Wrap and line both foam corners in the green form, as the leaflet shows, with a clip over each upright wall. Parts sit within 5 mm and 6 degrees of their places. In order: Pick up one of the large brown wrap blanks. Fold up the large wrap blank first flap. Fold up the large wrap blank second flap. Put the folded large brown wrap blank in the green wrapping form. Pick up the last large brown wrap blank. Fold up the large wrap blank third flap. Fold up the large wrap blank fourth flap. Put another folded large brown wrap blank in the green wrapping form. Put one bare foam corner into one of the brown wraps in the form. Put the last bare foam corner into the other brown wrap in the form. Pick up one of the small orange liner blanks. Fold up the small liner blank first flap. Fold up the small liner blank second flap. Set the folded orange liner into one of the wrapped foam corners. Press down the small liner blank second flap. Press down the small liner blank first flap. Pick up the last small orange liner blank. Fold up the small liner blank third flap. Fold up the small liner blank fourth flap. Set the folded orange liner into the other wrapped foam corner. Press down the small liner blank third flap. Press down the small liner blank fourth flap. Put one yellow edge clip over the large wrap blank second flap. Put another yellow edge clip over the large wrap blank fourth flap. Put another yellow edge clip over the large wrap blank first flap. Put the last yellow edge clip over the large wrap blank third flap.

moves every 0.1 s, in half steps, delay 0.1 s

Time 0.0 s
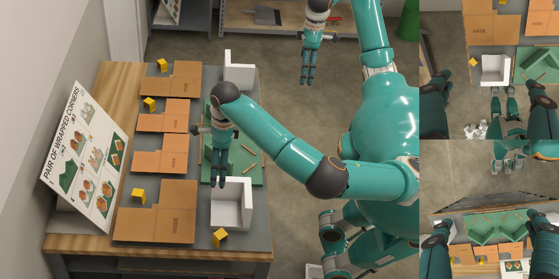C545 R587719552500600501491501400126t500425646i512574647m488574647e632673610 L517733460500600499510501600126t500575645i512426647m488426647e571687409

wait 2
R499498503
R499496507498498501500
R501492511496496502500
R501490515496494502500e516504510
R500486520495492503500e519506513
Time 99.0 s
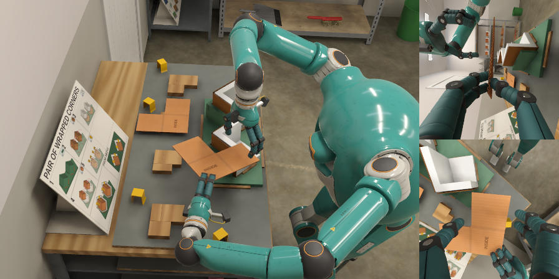C545 R533734482498600500569502427085t500449646i512550647m488550647e538687555 L511748457521500598500600500000t500508644i512494646m488495646e570732385

R514500507504430531500t500503500i500489500m500489500
R515500508504430531500t500505500i500495500m500495500
R513502509506430531500t500508500i500495500m500496500
R513502509506430531500t500509500
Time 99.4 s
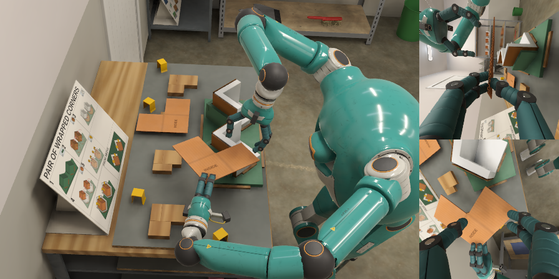C545 R536734484474597496593524471068t500454646i512539647m488539647e539685559 L511748457521500598500600500000t500508644i512494646m488495646e570732385

R513502509504430531500t500500499i500496500m500496500
R513504509504428531500t500503499i500494499m500493499
R511510510506434531500t500502500i500499500m500499500
R510534506502450528500t500508500i500497500m500497500e496518533
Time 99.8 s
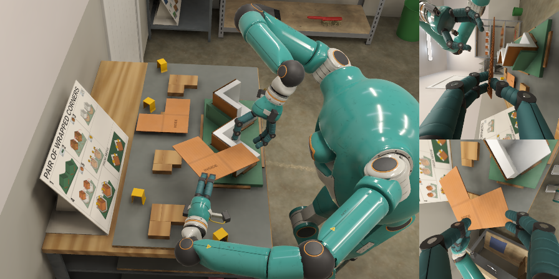C545 R538735485457588481586546523060t500459645i512535646m488535647e539686567 L511748457521500598500600500000t500508644i512494646m488495646e570732385

R510558502497468521500t500501500i500502500m500502500e492524517
R505560496495484513500t500501500i500502500m500502500e486530502
R493546490495496509500
R482528486 Lt500471481m500525485
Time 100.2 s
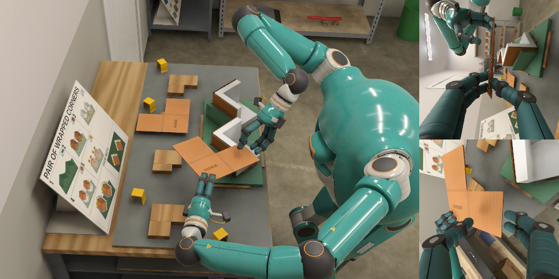C545 R540745486450580468567560543055t500463645i512535646m488535647e537691571 L511748457521500598500600500000t500508644i512494646m488495646e570732385

R478506486
R482484491501500497500
R489470496505500491500
R487448495509500487500
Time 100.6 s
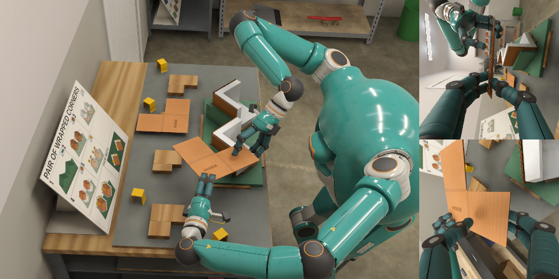C545 R536747483449580467567561543056t500463645i512536646m488536646e535694570 L510748457521500598500600500000t500508644i512494646m488495646e570732385

R478432491511500481500
R467430482514500478500
R459438473516500477500
R448450465517502474500
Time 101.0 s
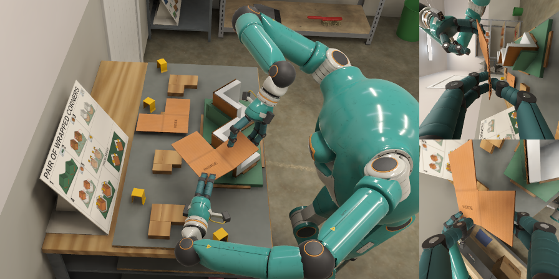C545 R531734481460588474574547547057t500463645i512537646m488537647e537689568 L511748457521500598500600500000t500508644i512494646m488496646e570732385

R442462461517502474500
R434478458516500477500 Li500526486m500523487
R431494457512500483500i500499501
R435514460506500490500m500498500
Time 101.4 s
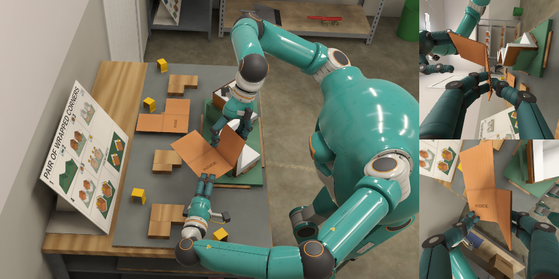C545 R520726473479597486581525552057t500463645i512537646m488537647e538688553 L510748457521500598500600500000t500508644i512494646m488496645e570732385

R439528460
R451540457i500499500
R466546456m500498500
R480540463
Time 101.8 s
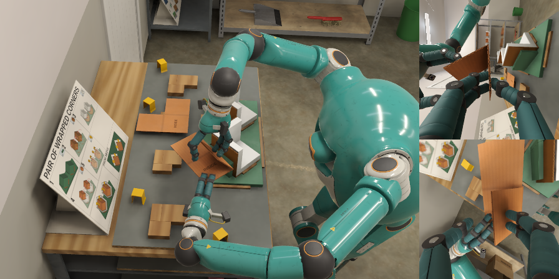C545 R507731464484598489582519553057t500463645i512537647m488537647e538693539 L510748457521500598500600500000t500508644i512494646m488496646e570732385

R490528474m500497500
R496514486
hold
Rm500495500 Li500524486m500525485
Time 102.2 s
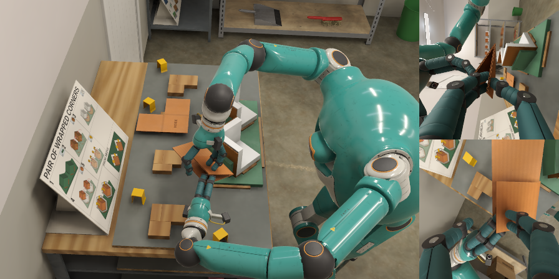C545 R504737458484598489582520553058t500463645i512536647m488539647e538696533 L510749457521500598500600500000t500508644i512495646m488495646e570732385

Rm500494500
hold
Rm500494500
Rm500493499
hold
hold
Rm500493500
Rm500492500
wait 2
R499502498499502503500m500492500
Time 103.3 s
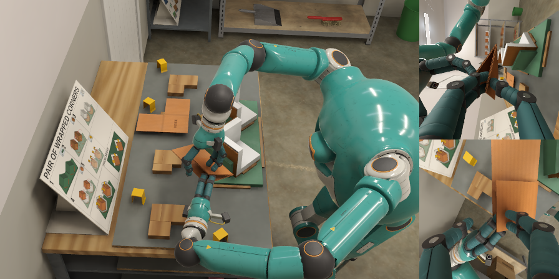C545 R504737458484598489582520553057t500463645i512536647m488538647e538696533 L510749457521500598500600500000t500508644i512495646m488495646e570732385

Rm500491500
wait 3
Rm500491499
hold
Rm500490499
hold
hold
R502492508
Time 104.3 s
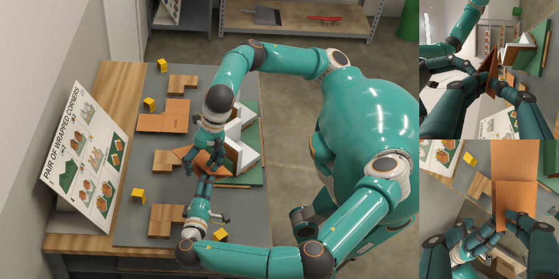C545 R504737458483598489582520553057t500463645i512536647m488537647e538696533 L510749457521500598500600500000t500508644i512495646m488495646e570732385

R508480521 Lt500472482i500525484m500526484
R517462536
R529450546m500498499
R539454546m500502500
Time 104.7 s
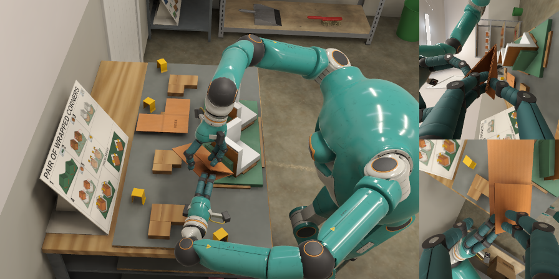C545 R506733462482598489582521553052t500463645i512536647m488529646e538694538 L511748457522500598500600500000t500508644i512495646m488495646e570732385

R544468541m500506500
R521482545m500507501
R492492553m500506500
R466498565m500504500e495500555
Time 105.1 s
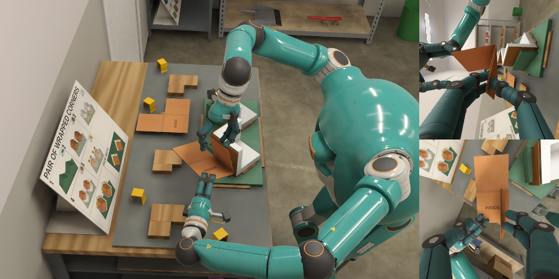C545 R514725472482598489582522553054t500463645i512536647m488532646e537689549 L511748457521500598500600500000t500508644i512495646m488495646e570732385

R453500573m500502500
R462500560
R476500538
R488500517
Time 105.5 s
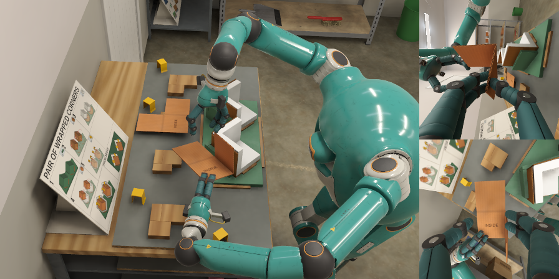C545 R506725486482598489582521552056t500463645i512536647m488536646e536690561 L510748457521500598500600500000t500508644i512495646m488495646e570732385

hold
hold
hold
hold
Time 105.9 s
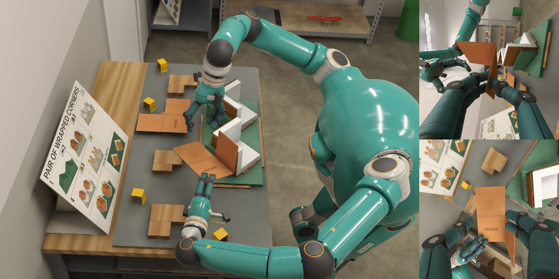C545 R504725489482598489582521553056t500463645i512536647m488536646e536690563 L511748457521500598500600500000t500508644i512495646m488495646e570732385

R500500500499502498500t500501500i500499499m500499500
R500504504497510495500t500502500i500498499 L504500503
R502508513495520489500t500505499i500496499m500496500 L508500507
R505514524490538478500t500501500i500499500m500499500 L513500514
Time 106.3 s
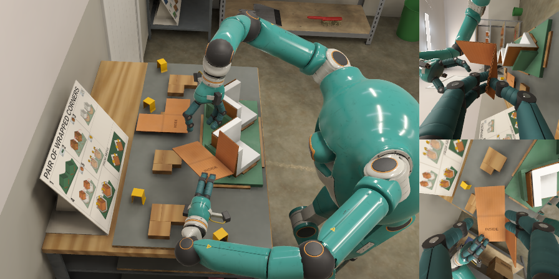C545 R504726489484598488586519548054t500464645i512535646m488536646e536691564 L511748458521500598500600500000t500508644i512495646m488495646e570732385

R507520534486554471500t500505500i500496500m500496500 L521500521
R511524541484564466500t500501500i500499500m500498500 L528502527
R516524548483568464500t500504500i500497500m500497500 L535502532e517488485
R520524551483568464500t500499500i500500501m500499500 L536502534
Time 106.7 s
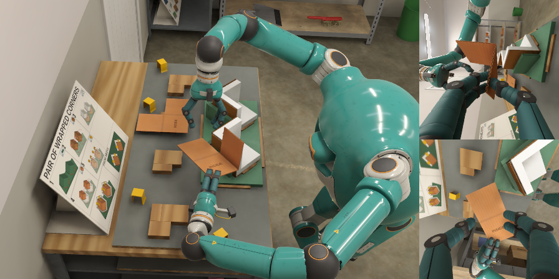C545 R506729496498598482599504514048t500468645i512532646m488533646e535695571 L515749462521500598500600500000t500508644i512495646m488495646e573732383

R520526552483568464500 L537500536
R520528552482566462500i500501500 L537502536
R520526551482566462500 L536500534
R515528546482566462500 L531502527
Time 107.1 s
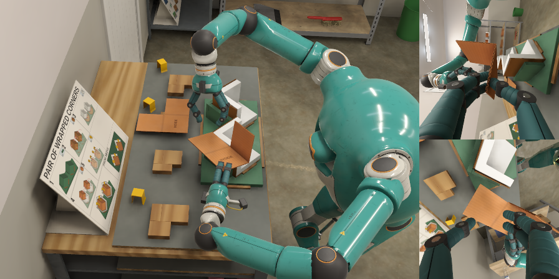C545 R511735506512594467590476465048t500467645i512532647m488532646e538700589 L523749470521500598500600500000t500508644i512495646m488495646e576730380

R510534540483562464500e538520575 L524502522
R503556525483546468500 L517500516
R499574512482526475500 L511500508
R498568496484510485500 L504500503t500473483
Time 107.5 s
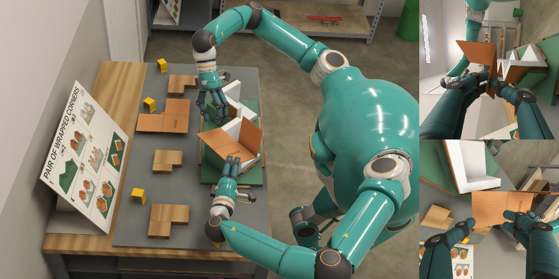C545 R513743514517584448558449436048t500467645i512532646m488532646e545706605 L529749475521500598500600500000t500508644i512495646m488495646e578730378

R502550486489502492500
R511524477494498496500
R516504477
R511486486504500503500
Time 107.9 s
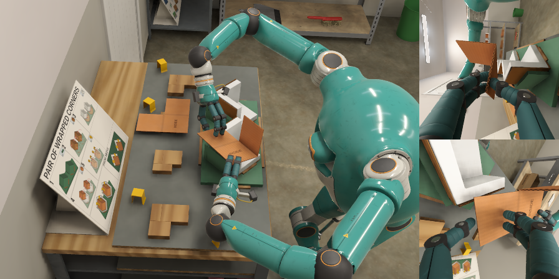C545 R514754511521577440550439439048t500467645i512532646m488532646e545713607 L530749475521500598500600500000t500508644i512495646m488495646e578730378

R506472495509502505500
R508452498516502510500
R511436495521504512500
R515428484525506515500
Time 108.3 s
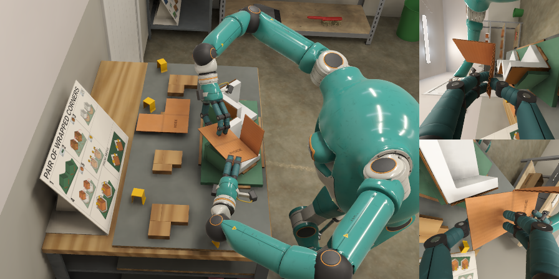C545 R516748510517582445552445435049t500466645i512532646m488532646e545708605 L530749475521500598500600500000t500508644i512495646m488495646e578730378

R519430475526506517500
R523436465528504518500
R529446453532506520500t500503500 Lt500471482i500522486
R534460442535508523500t500504501
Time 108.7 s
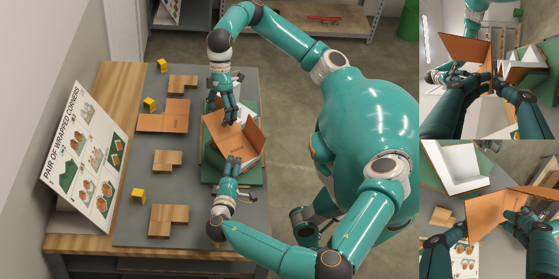C545 R520734506505592462555466424051t500464645i512532646m488532646e543696596 L530749475522500598500600501000t500510645i512497645m488495646e578730378

R538474435537508522500e497430391 Li500521488
R539490433530506517500e501444395
R540504435519502513500
R537520438510500506500
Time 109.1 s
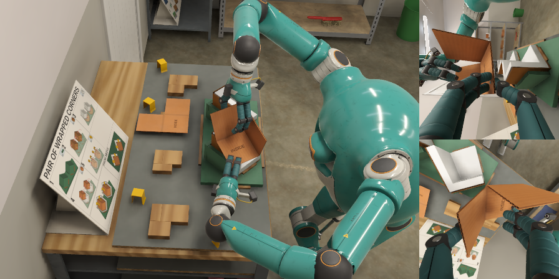C545 R527728493488598486553495415049t500466646i512532646m488532646e542682574 L530749475522499598500600501000t500510645i512497644m488495646e578730378

R534530442t500503499 Lt500469481i500520489m500526484
R521540446500500500500t500504499
R507544450
R499540461
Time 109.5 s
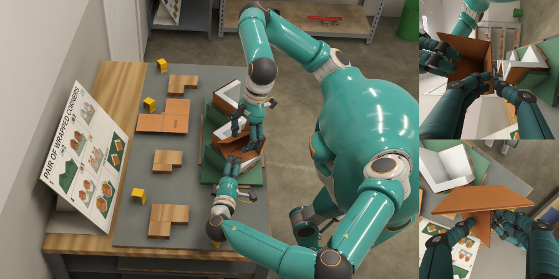C545 R534735479485599491553500415048t500467646i512532646m488532646e541682557 L530749475522500598500600500000t500510645i512496645m488495646e578730378

R497528475
R499512489 Li500523487
R500504496t500502499
hold
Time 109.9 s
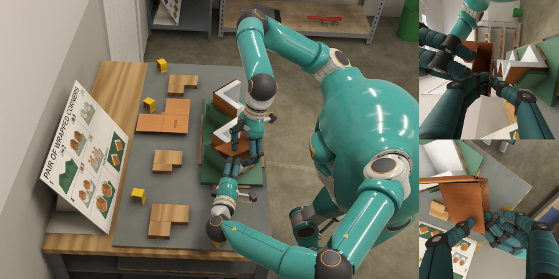C545 R533740475485599492553501415048t500467646i512532646m488532646e540683554 L529749475521500598500600500000t500509645i512495646m488496646e578730378

hold
hold
hold
Rt500503500
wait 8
Rt500504500
hold
hold
hold
hold
hold
R502488513
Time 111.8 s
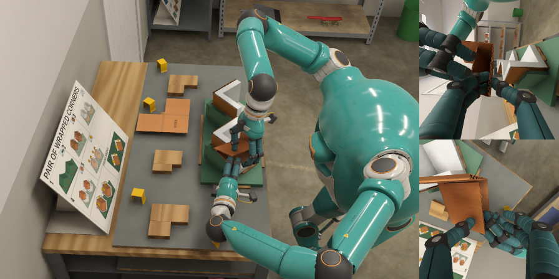C545 R533740474485599491553501415048t500467646i512532646m488532646e540683554 L529750475521500598500600500000t500509645i512495646m488496646e578730378

R501474526
R495456546
R487448561501500497500
R469454575507500488500t500499500
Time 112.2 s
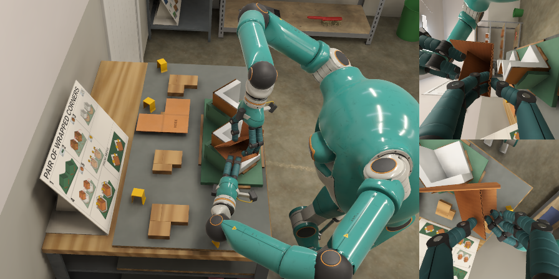C545 R533733482485598491553500415045t500470645i512532646m488532646e541681559 L530749475521500598500600500000t500509645i512495646m488495646e578730378

R455468579513500481500t500498500
R460482565513500481500t500497500
R474488543510500484500
R488494521
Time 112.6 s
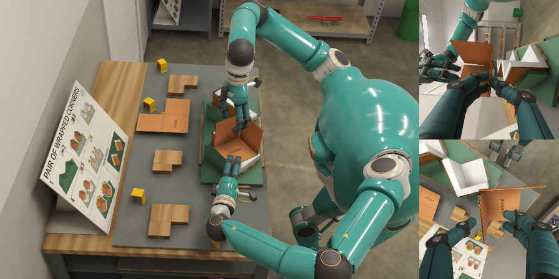C545 R525726498500600499553499415048t500468645i512532646m488532646e541683569 L529749475521500598500600500000t500509645i512495646m488495646e578730378

hold
hold
hold
Rt500501500
R502506504497500504500t500505500i500495500m500495500
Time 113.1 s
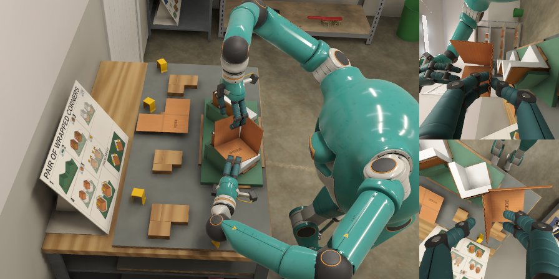C545 R524726498500600500553500415048t500467645i512532646m488532646e541683569 L530749475521500598500600500000t500509645i512495646m488495646e578730378

R503510507496500506500
R502510508496500506500t500505500
R501510506496498506500t500505500i500495500m500495500
R500508504496498506500t500505500i500495500m500495500
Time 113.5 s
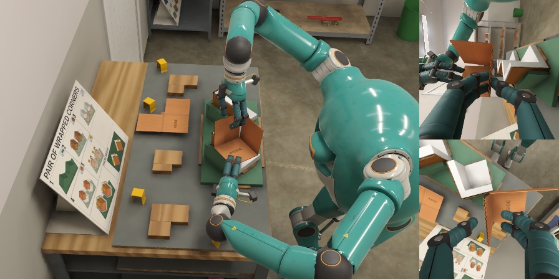C545 R525728500497600498553500415039t500472645i512528646m488528646e541683572 L530749475521500598500600500000t500509645i512495646m488495646e578730378

R502506504498500505500t500505500
R502504504499500503500t500505500i500495500m500495500
Rt500505500i500496500m500495500
Rt500505500i500496500
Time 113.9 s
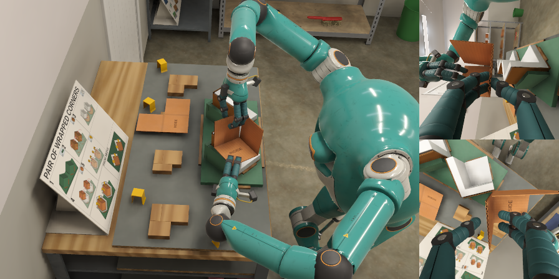C545 R525729500493600496554500416029t500477645i512523646m488523646e542683575 L530749475521500598500600500000t500509645i512495646m488495646e578730378

Rt500505500i500496500m500495500
Rt500505500i500496500m500495500
Rt500505500i500496500
Rt500505500i500496500m500495500
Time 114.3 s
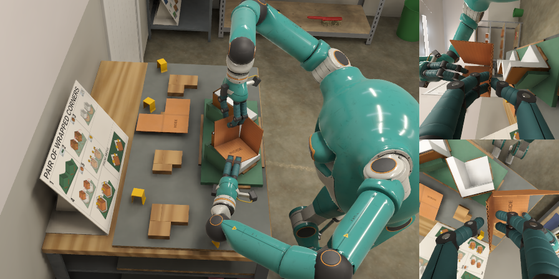C545 R525729501493600496554500416018t500483645i512519646m488518646e542684575 L530749475521500598500600500000t500509645i512495646m488495646e578730378

Rt500505500i500496500m500495500
Rt500505500i500496500
Rt500505500i500496500m500495500
Rt500505500i500496500m500495500
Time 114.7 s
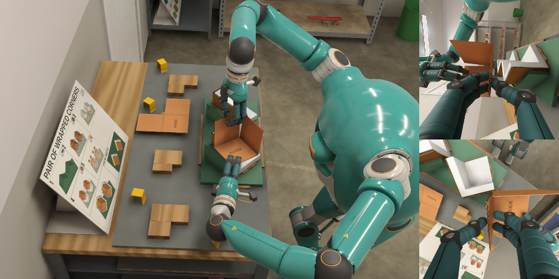C545 R525729501493600496554500416007t500489645i512514646m488512646e542684575 L530749475521500598500600500000t500509645i512495646m488495646e578730378

Rt500505500i500495500m500495500
Rt500499500m500499500
Ri500495500m500500499
Rt500507497i500496499m500494498
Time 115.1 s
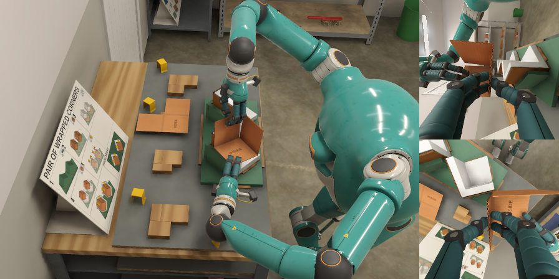C545 R525729501493600496554500416002t500491646i512510647m488510647e542684575 L530749475521500598500600500000t500509645i512495646m488495646e578730378

Rt500521489i500488494m500484493
Rt500532480i500480489m500476488 Lt500477487i500518490m500519490
Rt500533477i500476486m500474485 L499500498t500492496i500507497m500507497
Rt500531478 L500500496t500501500i500499500m500499500
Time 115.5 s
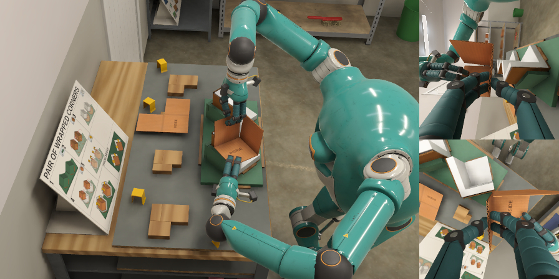C545 R525729500493600496554500416000t500494645i512508646m488508646e542684575 L530749475521500598500600500000t500509645i512495646m488495646e578730378

L500500496t500502500i500498500m500498500
Lt500503500i500497500m500497500
L499500498t500504500i500496500m500496500
L499500494t500508500i500491500m500491500
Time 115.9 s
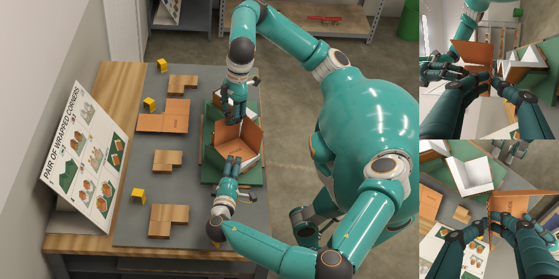C545 R525729500493600496554500416000t500494645i512508646m488508646e542684575 L529749475521500598500600500002t500512645i512493646m488493647e578730378

L495500480
R500500500500498500500 L491500462
R503500501500490500500 L487500435
R507500506502480499500t500529480m500474485 L483498417t500499500i500498500m500498500
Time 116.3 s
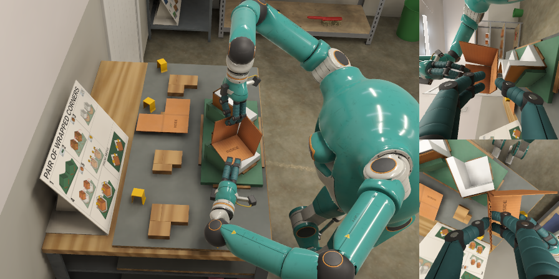C545 R525729501493600496554500416000t500495644i512508646m488508646e542684575 L528749470521500598500600500017t500519645i512485646m488485647e579730377

R512500512504464498500 L485498427
R516500515505448497500e502502513 L490500451e504492498
R518500518505442497500e502502514 L496500478
R519500517504442498500e500508513 L497500495
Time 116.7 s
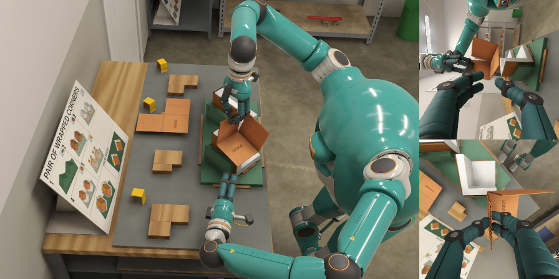C545 R527729503495600496574501433000t500495644i512508646m488508646e542684577 L525749455521500598500600500018t500518645i512483646m488483647e582729376

R519502517505442497500 L500502500
R519498517505440497500
R519498517504440498500
R518500518503442496500
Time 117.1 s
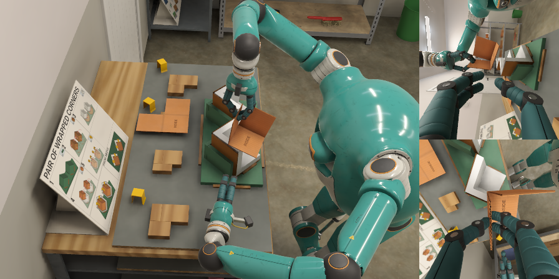C545 R532729507498600499596502472000t500495644i512508646m488508646e541687580 L525749454521500598500600500018t500518645i512483646m488483647e582729376

R518500518505442496500
R519502517503442496500
R519504517503442496500
R519510517503442496500
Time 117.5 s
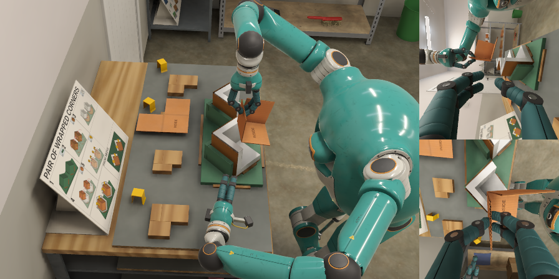C545 R536729511500600500599500516000t500495644i512508646m488508646e541689582 L525749454521500598500600500018t500518645i512483646m488483647e582729376

R519534517502442495500
R517562516502446495500
R513584514503458496500e488542517
R509592509501470497500e491540518
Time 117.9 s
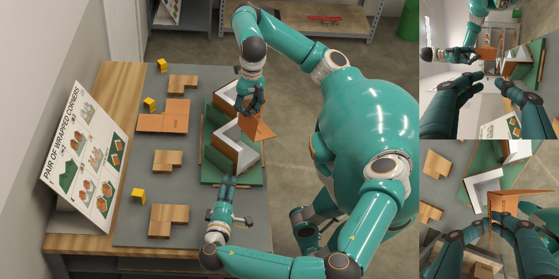C545 R540737515503600503583496556000t500495644i512508646m488508646e539696585 L525749454521500598500600500018t500518645i512483646m488483647e582729376

R507572506499482498500e491536509
R504546503499492498500e494526505
R500520500500496500500t500529481i500476486m500473484
L500502500
